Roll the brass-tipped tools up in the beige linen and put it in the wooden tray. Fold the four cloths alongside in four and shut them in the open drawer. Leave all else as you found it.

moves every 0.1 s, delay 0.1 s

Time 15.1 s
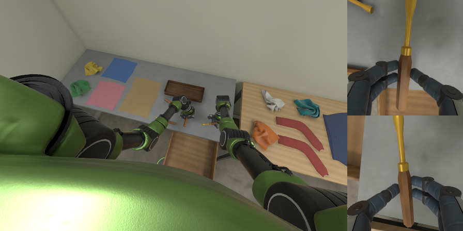C565 R581731340500600500490500600015t500484645i512516646m488516647e564634283 L527731353500600500596500473015t500515644i512483647m488483647e465646289 E518566

B500532500
Lt500487495i500514495m500514495 B500541500
B500549500
B500555500
B500559500
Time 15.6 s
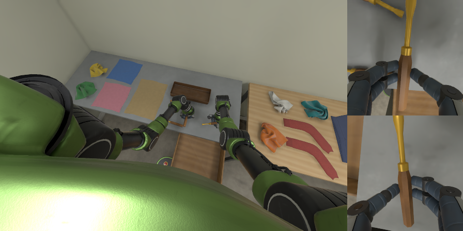C565 R581731340500600500490500600015t500484645i512516646m488516647e565634282 L527731353500600500596500473015t500515645i512483647m488483647e466646289 E518566

B500562500
B500564500
B500564500
B500562501
B500558501
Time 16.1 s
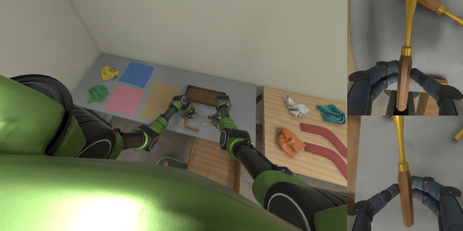C565 R582731340500600500490500600015t500484645i512516646m488516647e563634283 L528731353500600500596500472015t500515645i512483647m488483647e464646289 E518566

B500552500
B500545500
B500537500
B500528500
B500518500
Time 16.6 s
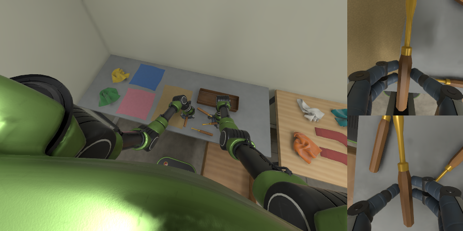C565 R583731339500600500490500600015t500484645i512516646m488516647e568634282 L529731352500600500596500472015t500515645i512483647m488483647e468646288 E518566

Rt500513495i500486495m500486495
B504503500
B511506500
B520512500
B528517500
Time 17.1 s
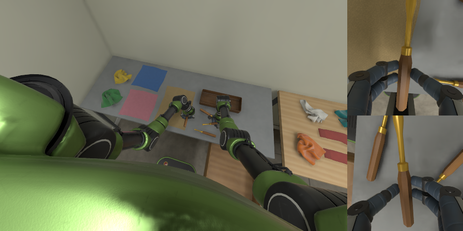C565 R581731341500600500490500600015t500484645i512516646m488516646e564634287 L527731354500600500596501472015t500515645i512483647m488483647e465646293 E518566

B535522500
B541526500
B546528500
B550530500
B552531500
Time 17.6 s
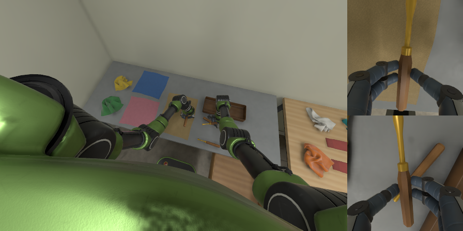C565 R582731340500600500490500600015t500484645i512516646m488516646e567634283 L528731353500600500596500473015t500515645i512483647m488483647e468646289 E518566

B552531500
B550530500
B548529501
B544527501
B539524500
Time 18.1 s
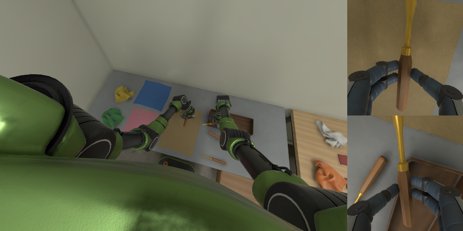C565 R582731339500600500490500600015t500484645i512516646m488516646e566634281 L527731352500600500596500473015t500515645i512483647m488483647e467646288 E518566

B532520500
B525515500
B517510500
B508505500
hold
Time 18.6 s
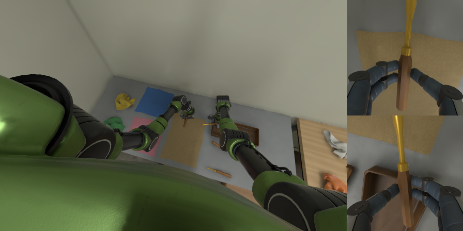C565 R582731339500600500490500600015t500484645i512516646m488516646e566634280 L528731351500600500596500473015t500515645i512483647m488483647e467646286 E518566

hold
L500498496500502500500
L499500496500504500500t500487496i500514494m500514494
L497501493500508500500
L496502488500511500500
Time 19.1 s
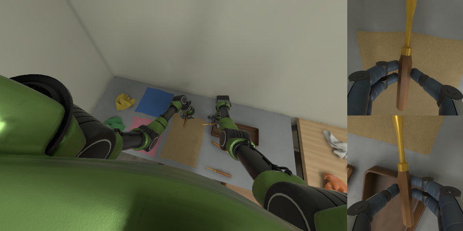C565 R582731340500600500490500600015t500484645i512516646m488516646e566634283 L527731352500600500595500470015t500516645i512484646m488484646e467646289 E518566

L496502482500515500500i500512496m500512495
L495501478500518500500
L495502477500520500500
L495502478500520500500
L496503480500520500500
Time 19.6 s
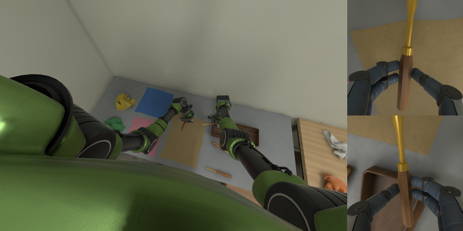C565 R582731340500600500490500600015t500484645i512516646m488516646e566634282 L526732345500600500587500451016t500517646i512484646m488484646e465647285 E518566

L496503481500520500500
L496503482500520500500
L497503483499520500500
L497503484499520500500
L498503485500520500500t500485494
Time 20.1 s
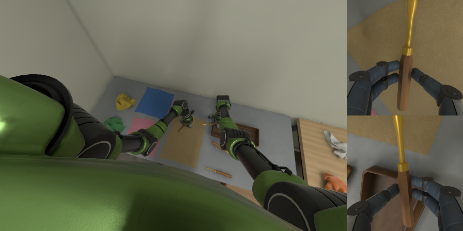C565 R582731340500600500490500600015t500484645i512516646m488516646e566634282 L524733337500600501569500428016t500517646i512484646m488484646e465648283 E518566

L498503486500520500500
L498504487500520500500
L499503489500520500500
L499503489500520500500
L500502489499520500500
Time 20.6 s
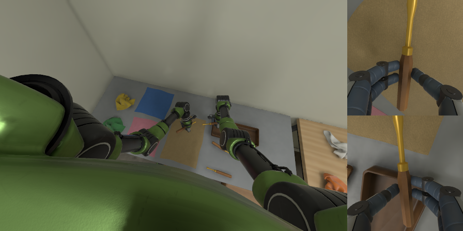C565 R582731340500600500490500600015t500484645i512516646m488516646e566634282 L524735332500600501546500411015t500517646i512484646m488484646e466647284 E518566

L500502489499520500500
L500502490500520500500
L500503490500520500500
L500504490500520501500
L501504491500520500500
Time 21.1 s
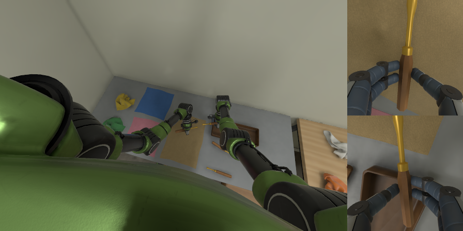C565 R582731340500600500490500600015t500484645i512516646m488516646e566634282 L524737328501600500518500402015t500517646i512484646m488484646e469647284 E518566

L501504492500520500500
L500505493500520500500
L500506494500520500500
L500508495500520500500
L500510497500518500500
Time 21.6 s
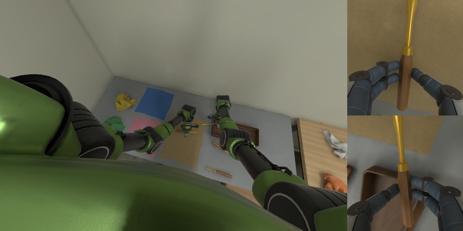C565 R582731340500600500490500600015t500484645i512516646m488516646e566634282 L524739325500600500489500401015t500517646i512484646m488484646e472646286 E518566

L500511498500515500500
L500511498500510500500
L499510499
L499506499
hold
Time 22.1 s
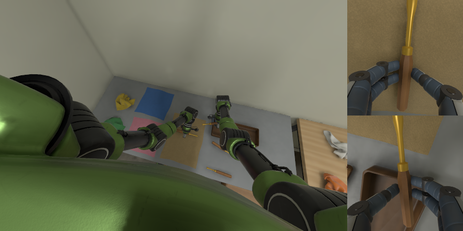C565 R582731340500600500490500600015t500484645i512516646m488516646e566634282 L524744324501600500469500405015t500517646i512484646m488484646e476644289 E518566

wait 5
L499499500
hold
hold
L500500500
L500501500
L500502500
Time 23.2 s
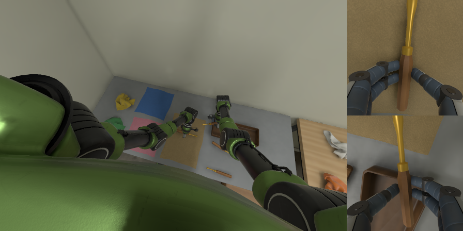C565 R582731340500600500490500600015t500484645i512516646m488516646e566634282 L524745325501600500469500405015t500517646i512484646m488484646e477643289 E518566

L500502499
L499502499
L499502499
L499502499
hold
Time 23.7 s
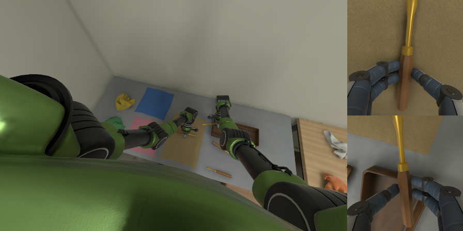C565 R582731340500600500490500600015t500484645i512516646m488516646e566634282 L524746325500600500469500405015t500517646i512484646m488484646e478643290 E518566

L499502499
L499502499t500484493m500511496
hold
hold
hold
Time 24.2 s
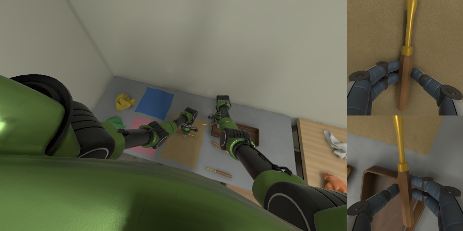C565 R582731340500600500490500600015t500484645i512516646m488516646e566634282 L524747325501600500469500405015t500516645i512484646m488484646e478642291 E518566

L500500499t500489496i500509497m500509497
Lt500496499i500503499m500503499
Lt500501500i500499500m500499500
Lt500502500i500498500m500498500
Lt500503500i500497500m500497500
Lt500504500i500496500m500496500
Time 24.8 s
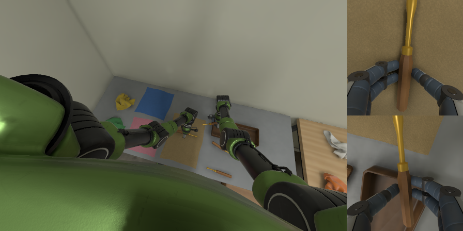C565 R582731340500600500490500600015t500484645i512516646m488516646e566634282 L524747325501600500469500405020t500518646i512482646m488482646e479642291 E518566

Lt500511500i500491500m500491500
L499499499t500509500
Li500494500m500494500
hold
hold
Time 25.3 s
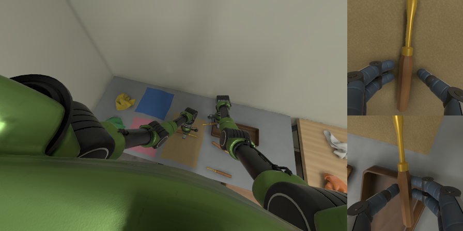C565 R582731340500600500490500600015t500484645i512516646m488516646e566634282 L524747325501600500469500405039t500529646i512473647m488473646e479642291 E518566

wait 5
L499496499501500500500
R499499499 L499491499
R498499499 L499483499502500500500
R496499499500501500500 L499475499503499499500
R494499499501502500500t500512496i500486494m500486494 L498472500504496499500
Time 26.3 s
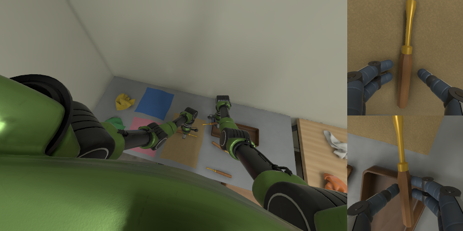C565 R582731340500600500490500600015t500484645i512516646m488516646e566634282 L524744325501600501469501405040t500529646i512472647m488473646e475644287 E518566

R491500500501503500500 L497473500503492499500
R489500499501504500500 L494478503502487500500
R487500499501504500500 L492483505500483500500
R485500498501505500500t500514495i500488495m500487495 L488487509499481500500
R483500497501505500500 L485489511498480500500
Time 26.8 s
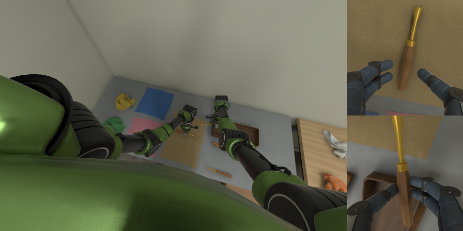C565 R578731340500600501494499600015t500483645i512515646m488515646e565635282 L523735326501600505482505402040t500529646i512472647m488473646e469647283 E518566

R481499497502505500500 L482490514499480500500
R480500496502505500500 L480491515499480500500
R479500495502504500500 L479492516499480500500
R478500495501504500500 L478493517499481500500
R477500494501505500500 L478494518499481500500
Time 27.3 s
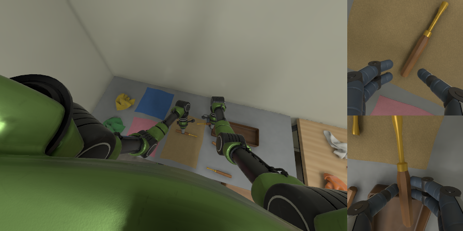C565 R571732339500600503501497600015t500483645i512515646m488515646e562637278 L516731332500600502511502401040t500529646i512472647m488473646e465648282 E518566

R477500495501505500500 L478495518499481500500
R477500495502505500500 L479496518499480500500
R477501495501505501500 L481496517499480500500
R477501496501505501500 L482497516499480500500
R478501496500505501500 L484497515500480500500
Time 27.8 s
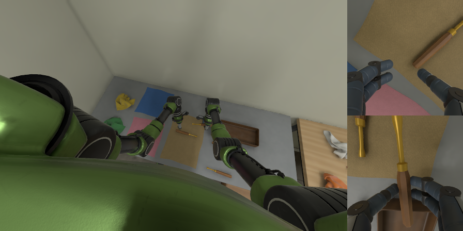C565 R561732338501600505508495600015t500483645i512515646m488515646e558640273 L507729340500600500538501408040t500529646i512472647m488473646e461648282 E518566

R477502496500505500500 L485498515500480500500
R477502496499505500500 L486498515500481500500
R477503496499505500500 L486498516500481500500
R477504497499505501500 L486498516500481500500
R476505497499505501500 L486498517501480500500
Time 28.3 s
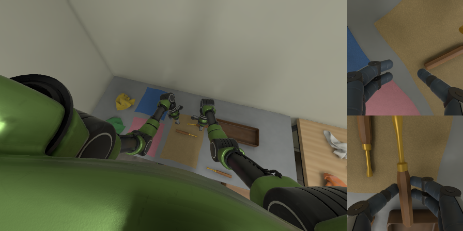C565 R552733336501600504516496599015t500483645i512515646m488515646e555640273 L501728347500600499563500422040t500529646i512472647m488473646e459648283 E518566

R475505497499505501500 L487498516501480500500
R475506496499505500500 L488498517501480500500
R475506496499506500500 L488498517500480500500
R474507496498506501500 L488498517500480500500
R474507497499505501500 L488498517500481500500
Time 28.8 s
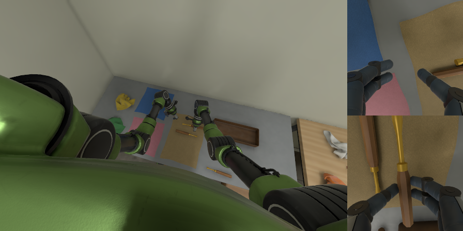C565 R540736335501600502524498597015t500483645i512515646m488515646e551638276 L495728355500600500584500446040t500529646i512472647m488473646e457648285 E518566

R476506497499505501500 L490499516500482500500
R479505497499504500500 L491499515501484501500
R484504497499503500500 L493499511501488501500
R489503497 L495499507501492500500
R494501498500501501500t500515494i500488496m500488495
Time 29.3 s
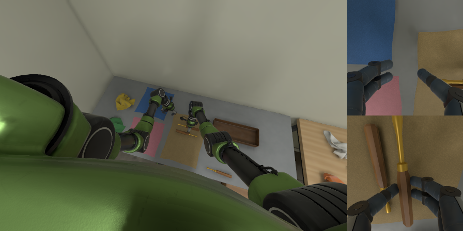C565 R531739334501600500530500595015t500483645i512515646m488515646e548636280 L491728361500600500594500466040t500529646i512472647m488473646e456648286 E518566

L500499501500498500500
hold
hold
hold
hold
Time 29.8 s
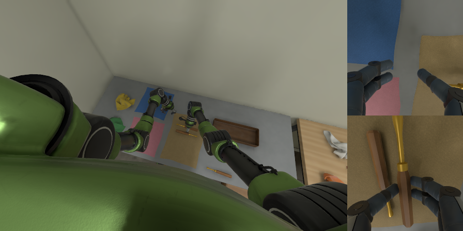C565 R530740334500600500531500595015t500483645i512515646m488515646e548635280 L491728362500600500595500469040t500529646i512472647m488473646e456648286 E518566

hold
hold
L501499498
R501499499
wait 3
R500499499
hold
R500500499 L500500499
R500501499e500501502 L500501499
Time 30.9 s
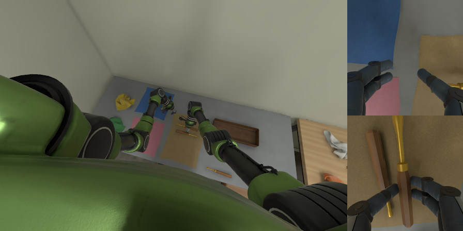C565 R530740335500600500531500595015t500483645i512515646m488515646e548635281 L491728362500600500595500469040t500529646i512472647m488473646e456648286 E518566

R500502499e500503502 L500502499
R500503499e500504501 L500503499
R500503499e500504502 L500504499
R501504498e500504502 L501504499
R501504498e500504502 L501505499
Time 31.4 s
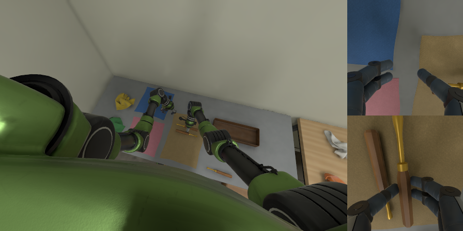C565 R530740335500600500531500595015t500483645i512515646m488515646e548635281 L491727362500600500595500469040t500529646i512472647m488473646e456648286 E518566

R501505498e500505502 L501505499
R500505499e500505502 L500505499
R500505499e499505502 L500505499
R500505499e499505502 L500505499
R500505499e500505502 L500505499
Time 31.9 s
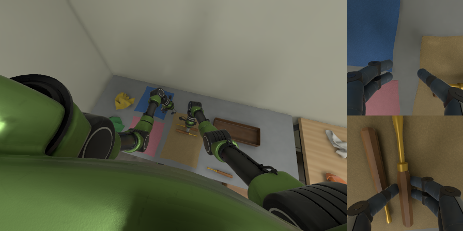C565 R530740335500600500531500595015t500483645i512515646m488515646e548635281 L491727362500600500595500469040t500529646i512472647m488473646e456648286 E518566

R500505499e500505502 L500505499
R500504499e500504502 L500505499
R501504499e500503502 L500504498
R501503498e500503502 L501504498
R501502498e500502502
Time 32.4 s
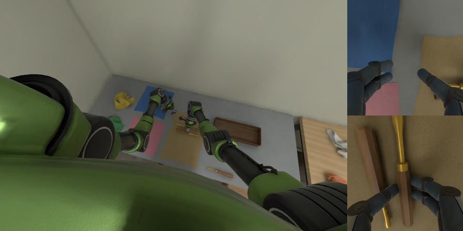C565 R530740335500600500531500595015t500483645i512515646m488515646e548635281 L491727362500600500595500469040t500529646i512472647m488473646e456648286 E518566

R500501498e500501502 L501502499
R500501499e499500502
hold
hold
hold
